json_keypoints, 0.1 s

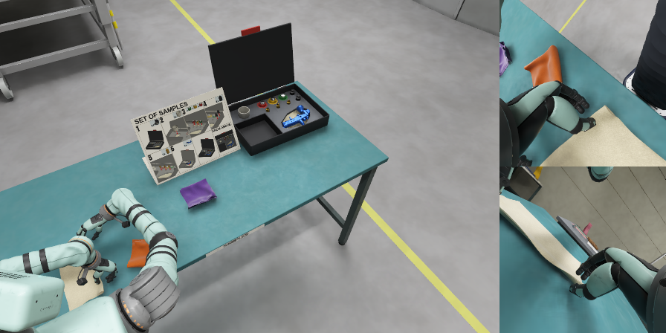R 541 -93 24, 0 44 -90, 0 90 44, 18, tips 13 24 105, 18 55 105, 3 55 105. L 350 -94 24, 0 44 -90, 0 90 44, 19, tips 13 -23 104, 18 -55 105, 3 -55 105. Base. Camera -341 -273 1180, 57 -34 -75, -51 -86 0
{"right": {"points": [541.6, -145.6, 131.7, 541.1, -109.7, 15.6, 541.1, -75.4, 32.5], "thumb": [12.6, 23.9, 104.6], "index": [17.8, 54.6, 105.4], "middle": [3.4, 54.8, 105.5]}, "left": {"points": [349.8, -146.6, 132.3, 349.6, -76.6, 32.8, 349.5, -111.9, 15.7], "thumb": [12.5, -23.4, 104.3], "index": [17.6, -55.3, 105.4], "middle": [3.5, -55.1, 105.2]}, "base": [0.0, 0.0, 0.000]}

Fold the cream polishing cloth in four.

{"right": {"points": [541.6, -155.6, 132.8, 541.0, -121.1, 16.1, 541.0, -84.1, 34.3], "thumb": [12.7, 22.9, 104.6], "index": [17.8, 55.6, 105.3], "middle": [3.3, 56.7, 105.4]}, "left": {"points": [349.4, -156.6, 132.8, 349.2, -85.6, 33.8, 349.2, -123.2, 15.7], "thumb": [12.5, -21.7, 104.3], "index": [17.6, -56.8, 105.4], "middle": [3.5, -56.5, 105.1]}}
